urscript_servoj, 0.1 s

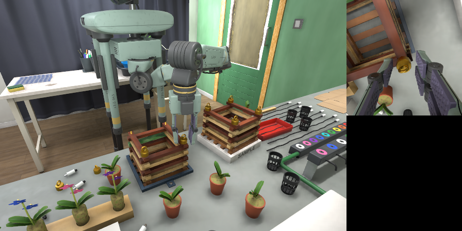R joints -52 106 74 108 69 100 141, 668 -36 137, 0 0 -100, 35 94 0, 36. Torso joints 582. Base. Camera 1097 -298 471, -79 41 -46, 47 88 -1
servoj([-0.9154, 1.8478, 1.2847, 1.8856, 1.2112, 1.7459, 2.4581])
rq_move(178)
set_torso([0.582])
set_base([0.000, 0.000, 0.0000])

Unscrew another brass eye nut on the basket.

rq_move(227)
